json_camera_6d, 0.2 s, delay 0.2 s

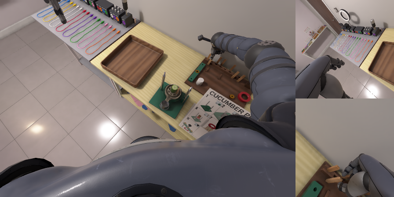R 456 -293 848, 17 51 84, 60 -73 33, 6, tips 15 31 125, 16 62 125, 6 43 74, -10 40 66, -22 39 59. L -272 -277 372, 0 40 92, 46 82 -36, 96, tips 15 12 123, 21 -106 124, 4 -106 125, -13 -107 122, -28 -104 102. Base. Head -12 66. Camera 753, 0 -41 -91
{"right": {"position": [0.456, -0.293, 0.848], "rotation": [-0.783, -0.452, 0.428, 0.600, -0.730, 0.326], "gripper": 0.006, "thumb": [0.015, 0.031, 0.125], "index": [0.016, 0.062, 0.125], "middle": [0.006, 0.043, 0.074], "ring": [-0.010, 0.040, 0.066], "little": [-0.022, 0.039, 0.059]}, "left": {"position": [-0.272, -0.277, 0.372], "rotation": [0.890, -0.417, 0.183, 0.455, 0.816, -0.356], "gripper": 0.096, "thumb": [0.015, 0.012, 0.123], "index": [0.021, -0.106, 0.124], "middle": [0.004, -0.106, 0.125], "ring": [-0.013, -0.107, 0.122], "little": [-0.028, -0.104, 0.102]}, "base": [0.000, 0.000, 0.000], "head": [-0.210, 1.153]}

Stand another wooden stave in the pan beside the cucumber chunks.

{"right": {"position": [0.456, -0.288, 0.857], "rotation": [-0.783, -0.451, 0.429, 0.600, -0.730, 0.326], "gripper": 0.006, "thumb": [0.015, 0.032, 0.125], "index": [0.016, 0.062, 0.125], "middle": [0.006, 0.043, 0.074], "ring": [-0.010, 0.040, 0.066], "little": [-0.021, 0.039, 0.058]}, "left": {"position": [-0.272, -0.277, 0.373], "rotation": [0.890, -0.417, 0.183, 0.455, 0.816, -0.356], "gripper": 0.096, "thumb": [0.015, 0.012, 0.123], "index": [0.021, -0.106, 0.124], "middle": [0.004, -0.106, 0.125], "ring": [-0.013, -0.107, 0.122], "little": [-0.028, -0.104, 0.102]}, "base": [0.000, 0.000, 0.000], "head": [-0.211, 1.153]}
